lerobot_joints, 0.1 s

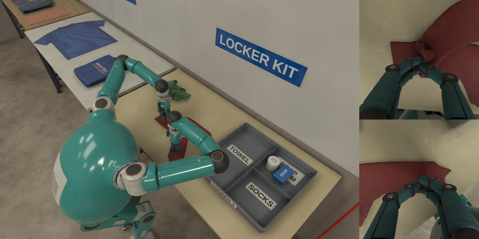R joints 120 53 -72 128 -82 89 51, 365 -50 842, 1 0 -100, -62 -78 -1, 0, tips 0 -6 146, 12 7 147, -12 4 147. L joints 125 82 -85 128 -79 81 -2, 420 198 843, 1 0 -100, 27 -96 1, 0, tips 0 9 145, 12 -2 147, -12 -2 146. Torso joints 332. Base. Camera 38 -748 1856, 31 62 -72, 88 -48 -3
{"right_j1.pos": 120.2, "right_j2.pos": 52.8, "right_j3.pos": -72.1, "right_j4.pos": 128.0, "right_j5.pos": -81.8, "right_j6.pos": 89.3, "right_j7.pos": 50.8, "right_grip.pos": 0, "right_thumb_x.pos": 0.0, "right_thumb_y.pos": -5.9, "right_thumb_z.pos": 146.0, "right_index_x.pos": 11.5, "right_index_y.pos": 7.2, "right_index_z.pos": 146.9, "right_middle_x.pos": -11.5, "right_middle_y.pos": 4.4, "right_middle_z.pos": 147.1, "left_j1.pos": 124.6, "left_j2.pos": 81.8, "left_j3.pos": -85.3, "left_j4.pos": 128.1, "left_j5.pos": -78.5, "left_j6.pos": 81.4, "left_j7.pos": -2.0, "left_grip.pos": 0, "left_thumb_x.pos": 0.0, "left_thumb_y.pos": 8.9, "left_thumb_z.pos": 145.4, "left_index_x.pos": 11.5, "left_index_y.pos": -2.1, "left_index_z.pos": 146.8, "left_middle_x.pos": -11.5, "left_middle_y.pos": -2.3, "left_middle_z.pos": 146.0, "t1.pos": 331.7, "forward.pos": 0.0, "left.pos": 0.0, "turn_left.pos": 0.0}

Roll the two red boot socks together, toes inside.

{"right_j1.pos": 118.9, "right_j2.pos": 52.8, "right_j3.pos": -74.5, "right_j4.pos": 129.8, "right_j5.pos": -84.4, "right_j6.pos": 87.3, "right_j7.pos": 52.0, "right_grip.pos": 0, "right_thumb_x.pos": 0.0, "right_thumb_y.pos": 7.1, "right_thumb_z.pos": 139.0, "right_index_x.pos": 11.5, "right_index_y.pos": -0.8, "right_index_z.pos": 142.9, "right_middle_x.pos": -11.5, "right_middle_y.pos": -5.6, "right_middle_z.pos": 142.1, "left_j1.pos": 122.3, "left_j2.pos": 82.5, "left_j3.pos": -86.4, "left_j4.pos": 129.6, "left_j5.pos": -81.1, "left_j6.pos": 79.3, "left_j7.pos": -1.5, "left_grip.pos": 0, "left_thumb_x.pos": 0.0, "left_thumb_y.pos": -18.4, "left_thumb_z.pos": 129.1, "left_index_x.pos": 11.5, "left_index_y.pos": 19.8, "left_index_z.pos": 134.6, "left_middle_x.pos": -11.5, "left_middle_y.pos": 18.4, "left_middle_z.pos": 134.4, "t1.pos": 331.2, "forward.pos": 0.1, "left.pos": 0.0, "turn_left.pos": 0.0}
